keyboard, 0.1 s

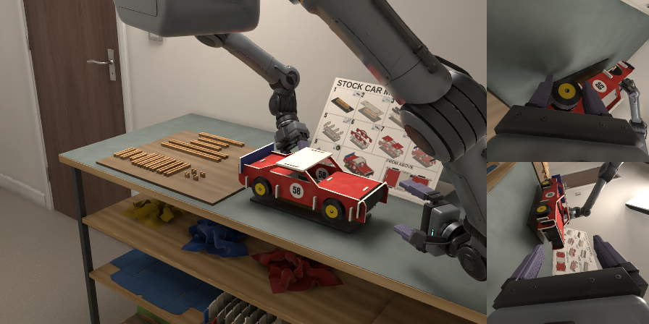R 340 480 965, -40 0 91, 0 -100 0, 94. L 162 551 1372, 20 69 -70, 60 -65 -47, 55. Base. Camera 610, 0 37 93, 100 0 0

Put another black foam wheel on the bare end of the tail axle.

L> a1 f1 s2 x8
